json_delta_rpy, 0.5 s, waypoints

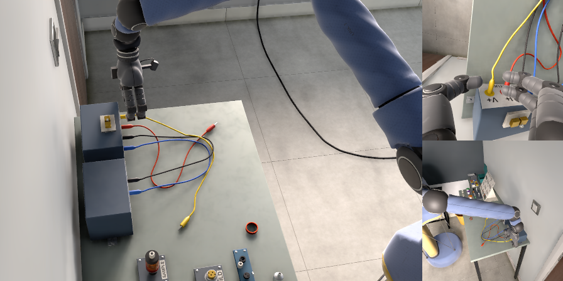R 571 -857 49, 9 28 -95, 8 95 29, 36, tips 0 -30 160, 15 28 160, -15 28 160. Base. Camera 882 181 1248, -31 -55 -77, -90 42 6

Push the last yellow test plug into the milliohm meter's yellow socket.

{"arm": {"position": {"x": -11.1, "y": 43.3, "z": 61.6}, "rotation": {"roll": -12.5, "pitch": 0.3, "yaw": 3.0}, "thumb": {"thumb_x": 0.0, "thumb_y": 0.4, "thumb_z": -0.7}, "index": {"index_x": 0.0, "index_y": 0.2, "index_z": 0.3}, "middle": {"middle_x": 0.0, "middle_y": 0.9, "middle_z": -0.5}}, "base": {"forward": 0.1, "left": 0.0, "turn_left": 0.0}}
